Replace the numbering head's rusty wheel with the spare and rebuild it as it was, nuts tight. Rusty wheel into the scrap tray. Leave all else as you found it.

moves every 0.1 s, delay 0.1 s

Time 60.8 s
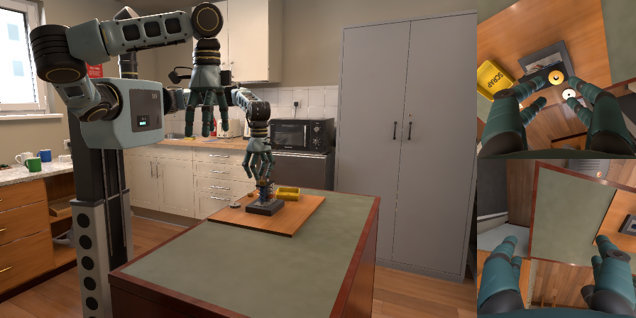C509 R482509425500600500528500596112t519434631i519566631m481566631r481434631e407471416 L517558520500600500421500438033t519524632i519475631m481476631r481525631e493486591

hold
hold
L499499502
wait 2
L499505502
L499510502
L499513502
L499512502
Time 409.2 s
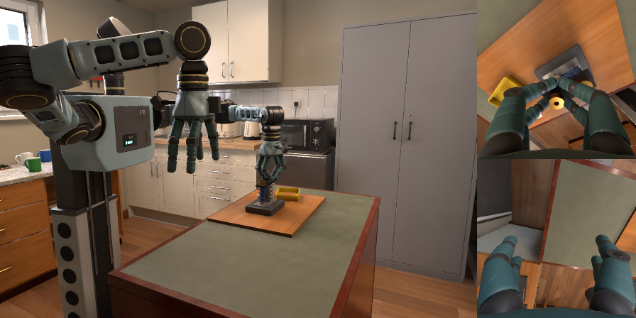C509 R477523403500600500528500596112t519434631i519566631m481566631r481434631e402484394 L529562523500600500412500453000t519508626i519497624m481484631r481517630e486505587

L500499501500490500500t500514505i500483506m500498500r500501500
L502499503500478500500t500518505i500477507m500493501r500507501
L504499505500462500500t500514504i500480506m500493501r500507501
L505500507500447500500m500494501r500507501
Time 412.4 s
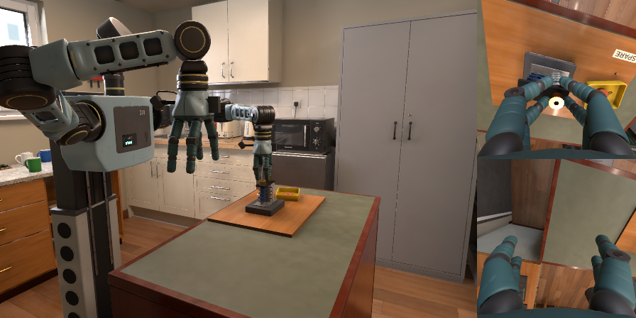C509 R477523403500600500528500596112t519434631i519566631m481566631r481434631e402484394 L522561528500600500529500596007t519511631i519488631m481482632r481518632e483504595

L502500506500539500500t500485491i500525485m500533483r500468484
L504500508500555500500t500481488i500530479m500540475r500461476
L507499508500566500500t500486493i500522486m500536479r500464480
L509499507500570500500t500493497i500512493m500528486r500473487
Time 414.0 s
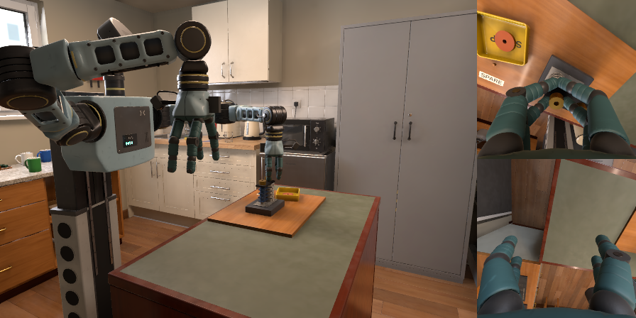C509 R477523403500600500528500596112t519434631i519566631m481566631r481434631e402484394 L531562527500600500487500401000t519508627i519496626m481483632r481517632e485506588

L493500491500572500500t500505502i500492503m500509497
L492500493500568500500t500493497i500509495m500522490r500479491
L493500495499548500500t500482491i500524486m500535481r500467482
L496499498499526500500t500479489i500530481m500540475r500461476
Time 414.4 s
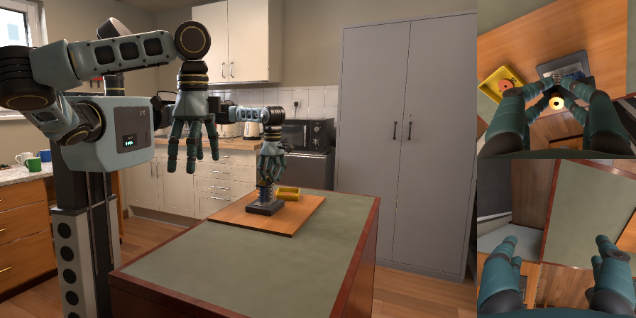C509 R477523403500600500528500596112t519434631i519566631m481566631r481434631e402484394 L529562523500600501416500446000t519507627i519495626m481483632r481517632e486506586

L498499500t500485491i500522485
Lt500491495i500514491m500533482r500469483
Lt500498499i500504497m500524489r500477490
Lt500504502i500495502m500514495r500487495
Lt500508503i500489504m500508497r500493498
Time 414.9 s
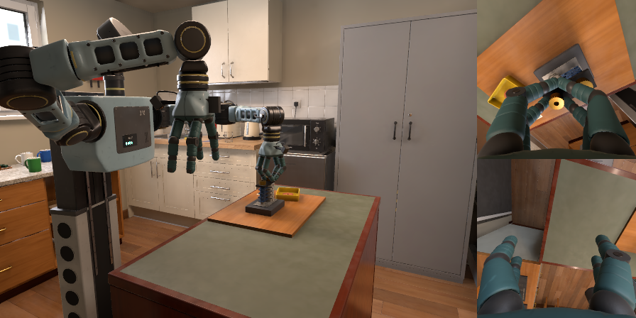C509 R477523403500600500528500596112t519434631i519566631m481566631r481434631e402484394 L529562523500600500412500453000t519507627i519496625m481484632r481517632e486506587

hold
Lt500499500i500501500m500516494r500485495
Lt500497499i500503499m500515495r500486495
L499499501500499500500t500502500i500498500m500506497r500494497
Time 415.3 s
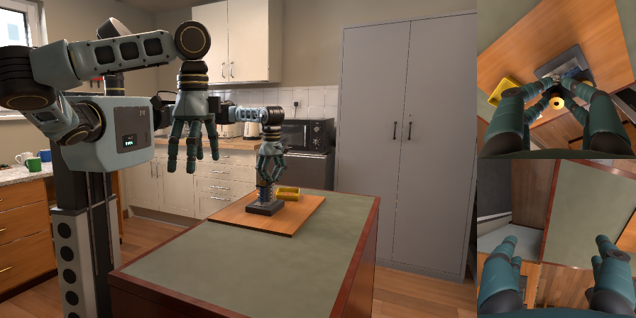C509 R477523403500600500528500596112t519434631i519566631m481566631r481434631e402484394 L529562523500600500412500453007t519512629i519489628m481483632r481517632e486506587

Lt500511502i500488503m500497499r500503499
L499499501500498500500t500513502i500485503m500494499r500506499
L500499501500491500500m500494499r500506499e500495498
L501499503500480500500m500495500
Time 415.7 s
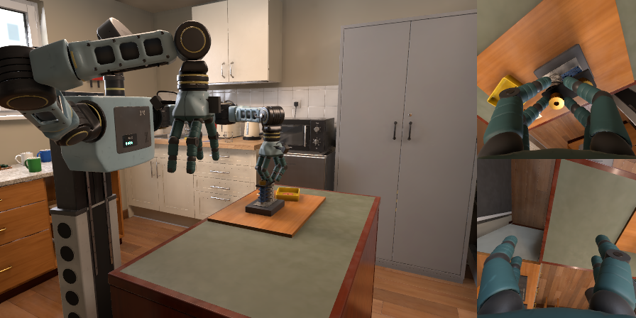C509 R477523403500600500528500596112t519434631i519566631m481566631r481434631e402484394 L529562523500600500413500452025t519521631i519480630m481480631r481521631e486506587

L503500505500464500500m500498500r500502500
L505500507500448500500
L505500509500437500500t500499500i500500501
L504499511500431500500
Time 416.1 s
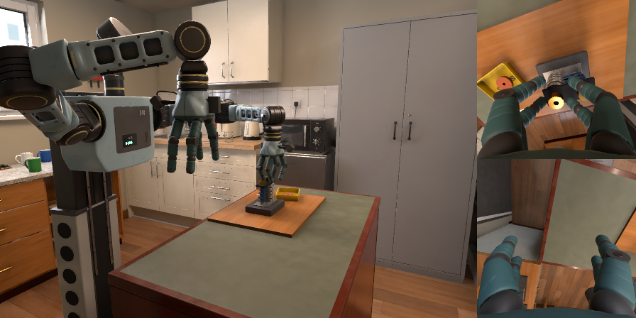C509 R477523403500600500528500596112t519434631i519566631m481566631r481434631e402484394 L530562524500600500442500419032t519524631i519476631m481477631r481524631e485505587

L501500512500430500500i500501500
L499499512501430500500
L496500512501430500500
L495499511501430500500
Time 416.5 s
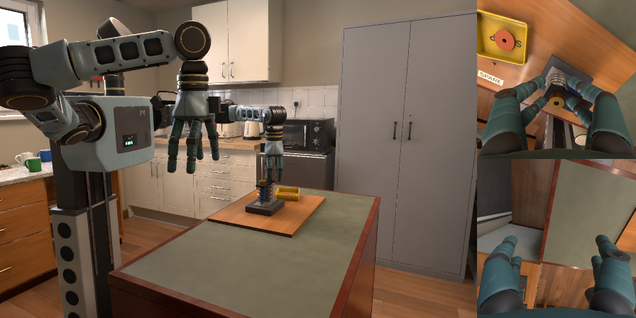C509 R477523403500600500528500596112t519434631i519566631m481566631r481434631e402484394 L531562528499600500509500400030t519523631i519477631m481477631r481524631e485505589

L493500510500429500500
L491500508500429500500
L489500507500429500500
L488499505500430500500e498497506
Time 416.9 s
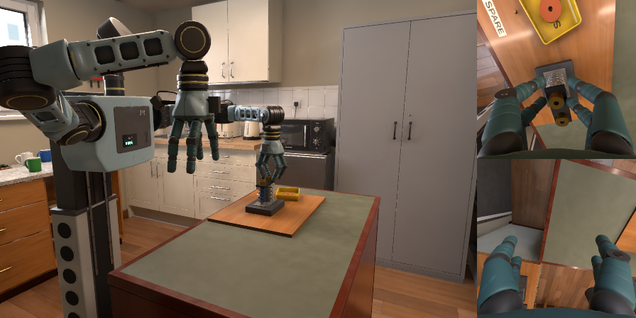C509 R477523403500600500528500596112t519434631i519566631m481566631r481434631e402484394 L529562531500600500579500439030t519523631i519477631m481477631r481524631e484506593

L488499502500430500500e498495505
L488499500500430500500
L488499497500430500500
L489500496500429501500
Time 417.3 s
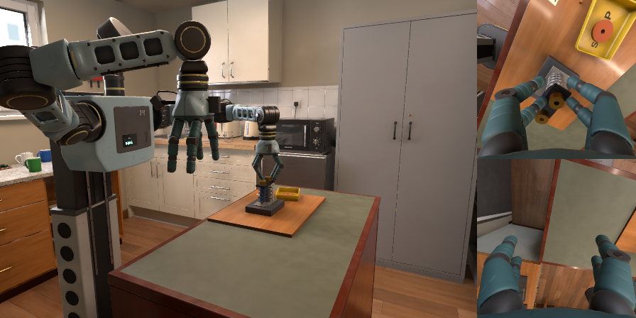C509 R477523403500600500528500596112t519434631i519566631m481566631r481434631e402484394 L525562532500600500596500527030t519523631i519477631m481477631r481524631e482505596

L491500493500429501500
L492500492500429501500
L494500493500442500500
L496500496500464500500
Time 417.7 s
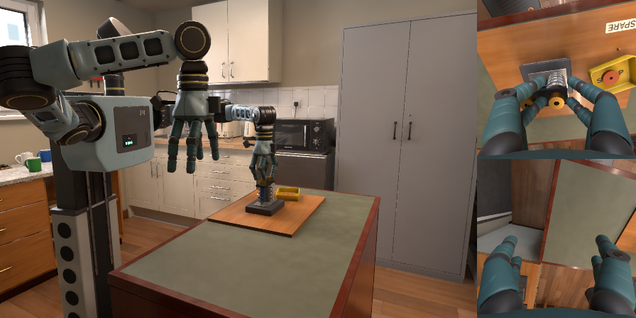C509 R477523403500600500528500596112t519434631i519566631m481566631r481434631e402484394 L523562530500600500554500584030t519523631i519477631m481477631r481524631e483505595

hold
hold
hold
hold
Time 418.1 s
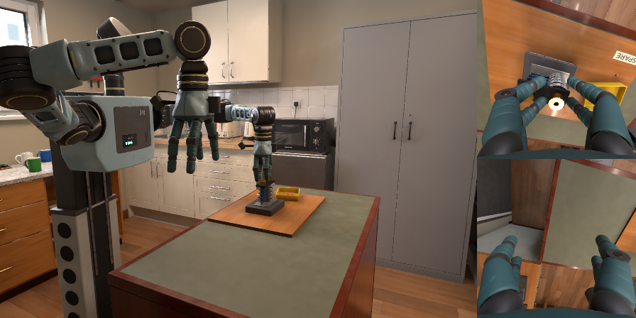C509 R477523403500600500528500596112t519434631i519566631m481566631r481434631e402484394 L522562528500600500525500597030t519523631i519477631m481477631r481524631e483505595

Lt500489500i500511500m500512500r500489500
L499499500500501500500
L499499501500502500500t500489500i500511500m500511500r500488500
L500499501500504500500t500500499i500502498m500504498r500497498
L500500503500512500500t500495496i500511494m500515492r500485493
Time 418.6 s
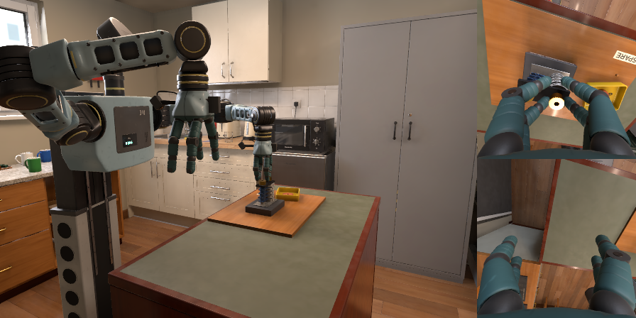C509 R477523403500600500528500596112t519434631i519566631m481566631r481434631e402484394 L522562528500600500526500596011t519513631i519486631m481483632r481518632e483505595

L501500504500522500500t500488492i500522487m500528484r500473485
L503499506500540500500t500482490i500528482m500535479r500466480
L505499508499555500500i500521486
L507499508499566500500t500493497i500511494m500527486r500474487e500498500
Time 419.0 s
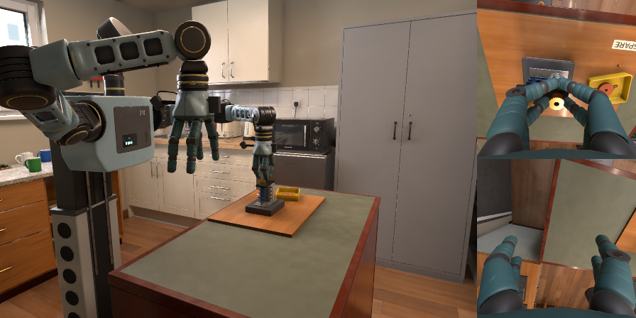C509 R477523403500600500528500596112t519434631i519566631m481566631r481434631e402484394 L522562529500600500548500588000t519507627i519497625m481484631r481517630e483505595

L508499507499570499500t500499500i500502499m500518492r500483492
L510499505500571499500t500506502i500492503m500508497r500493497
L510499503500572499500t500510503i500487504m500502499r500498499
L511499500500572499500r500498499
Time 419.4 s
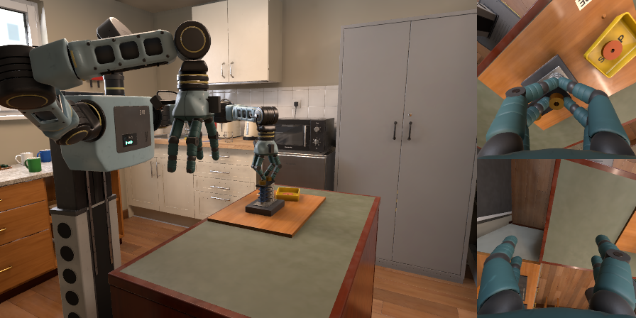C509 R477523403500600500528500596112t519434631i519566631m481566631r481434631e402484394 L525562532499600499596501528000t519509627i519495626m481483631r481517630e483505596

L510499498500572500500t500497499i500505498m500516493r500485494
L509499496500571500500t500484493i500522488m500530485r500472486
L508499494500571500500t500479489i500529482m500536479r500466480
L506499492499571499500t500485492i500521487r500467481
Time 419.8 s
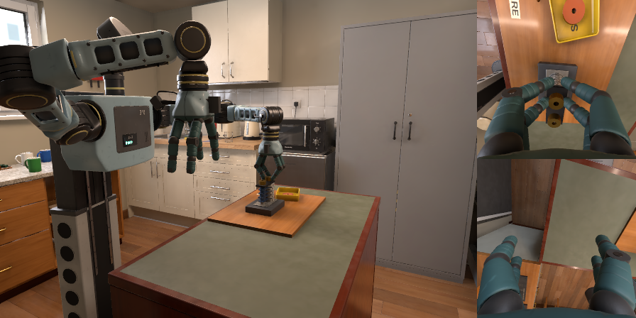C509 R477523403500600500528500596112t519434631i519566631m481566631r481434631e402484394 L529562531499600500579501439000t519508627i519497625m481483630r481517630e484506592

L505499491499572499500t500494497i500509495m500527486r500474487
L502499490499572499500t500501500i500501500m500518492r500483493e503497489
L500499489500572500500t500507503i500491504m500509497r500493498
L498499489500571500500t500510504i500486505m500503499r500499500
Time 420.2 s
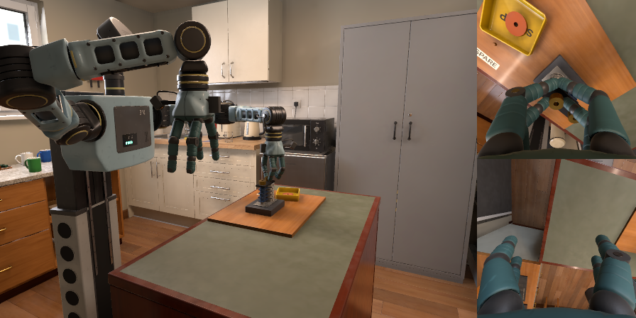C509 R477523403500600500528500596112t519434631i519566631m481566631r481434631e402484394 L531562528499600500518500402000t519508626i519497625m481483630r481517630e485506589

L496499490500571500500m500503499
L493499491499571500500t500496499i500504498m500517494r500485494
L492499493499568500500t500484492i500522488m500530485r500471485
L493499495499548500500t500479489i500529482m500535479r500466480
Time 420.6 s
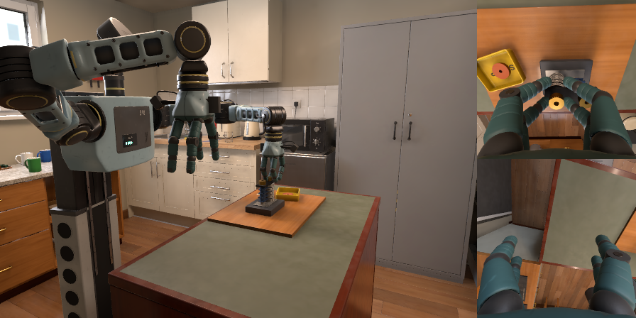C509 R477523403500600500528500596112t519434631i519566631m481566631r481434631e402484394 L530562524500600501432500427010t519514629i519488628m481483631r481517630e486506587

L496499498500526500500t500485492i500522486
Lt500492496i500513492m500531482r500470483
Lt500498499i500504498m500522489r500478490
Lt500504502i500495502m500513495r500487495
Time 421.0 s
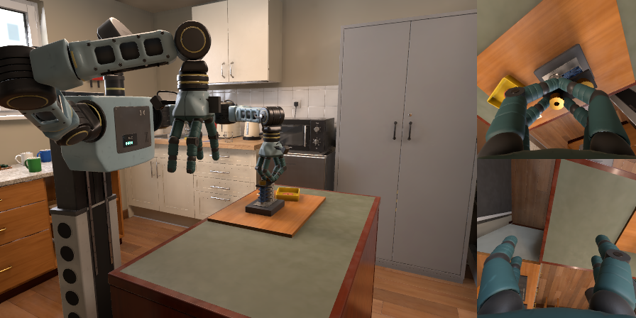C509 R477523403500600500528500596112t519434631i519566631m481566631r481434631e402484394 L529562523500600500412500453000t519507626i519497624m481484630r481517630e486506586

Lt500511504i500486506m500503499r500497499
Li500486505m500502499r500498499
Lt500502501i500496502m500510496r500490497
Lt500488495i500516492m500524489r500476489
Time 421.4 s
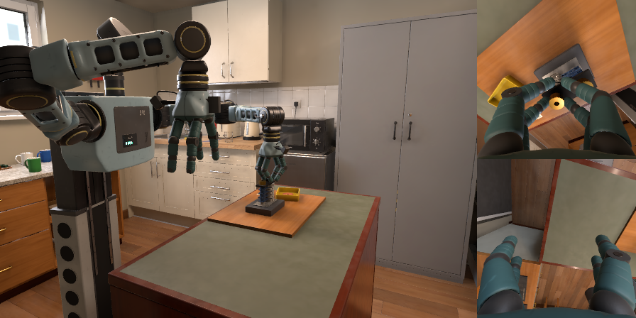C509 R477523403500600500528500596112t519434631i519566631m481566631r481434631e402484394 L529562523500600500412500453012t519516629i519488628m481482631r481518630e486506586

L499499501500499500500t500488496i500516493m500522491r500478491
L499498501500498500500t500499500i500503499m500511496r500489496
L500498501500491500500t500513504i500484506m500498500r500501500
L501498502500480500500t500516505i500480507m500493501r500506501
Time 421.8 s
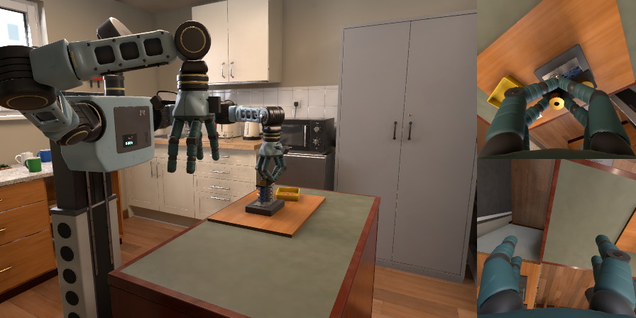C509 R477523403500600500528500596112t519434631i519566631m481566631r481434631e402484394 L529562523500600500412500452000t519509627i519496625m481483630r481517630e486506586

L503498505500464500500t500512503i500483505m500493501r500506501
L504499507500448500500m500493501r500506501
L505500510500437500500m500497500r500503500
L504500511500431499500i500499500r500501500
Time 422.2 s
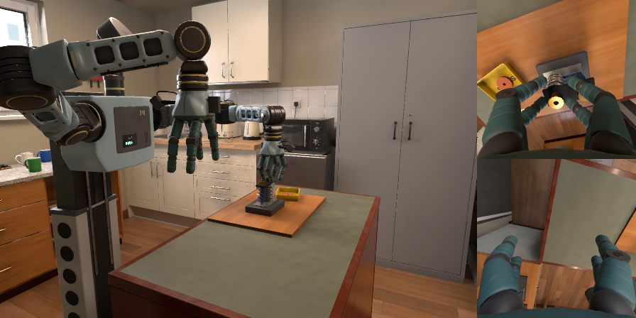C509 R477523403500600500528500596112t519434631i519566631m481566631r481434631e402484394 L530562524500600500434500425030t519524631i519477631m481477631r481523631e486506587

L502500512500430499500t500499500m500501500e499497505
L499499512500430500500m500501500
L496499512500430500500
L494499511500429500500
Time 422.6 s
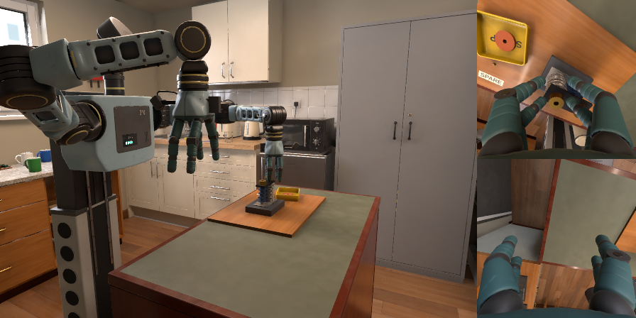C509 R477523403500600500528500596112t519434631i519566631m481566631r481434631e402484394 L531562528500600500519500402031t519523631i519476631m481476631r481524631e485505590

L493500510500429500500
L491500508500429500500
L490500507500430500500
L488499505500430500500
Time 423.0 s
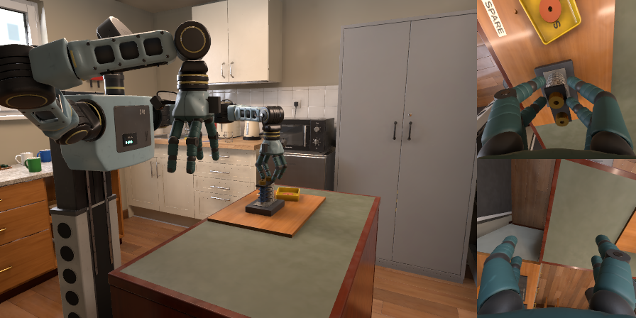C509 R477523403500600500528500596112t519434631i519566631m481566631r481434631e402484394 L529562531500600500585500448031t519523631i519476631m481477631r481524631e483506594

Re502501501 L488499503500430501500e498497505
L488499500500430501500
L489499497500430501500
L489499495500429500500
